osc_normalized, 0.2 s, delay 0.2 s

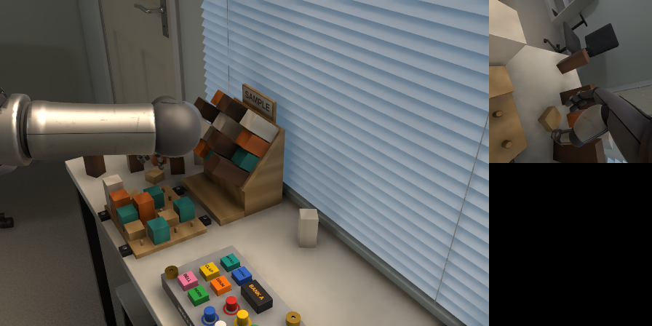R 430 102 780, 20 7 -98, -31 95 0, 45, tips 13 10 104, 20 68 105, 5 68 106, -8 34 55. Base. Camera 53 -878 1390, 48 71 -51, 83 -56 0

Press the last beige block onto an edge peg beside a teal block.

[0.001, 0.001, -0.013, 0.000, 0.000, 0.000, -0.13, 0.000, 0.000, 0.000, 0.000, 0.000, 0.000, 0.000, 0.000, 0.000, 0.000, 0.000, 0.000, 0.000, 0.000, 0.000]
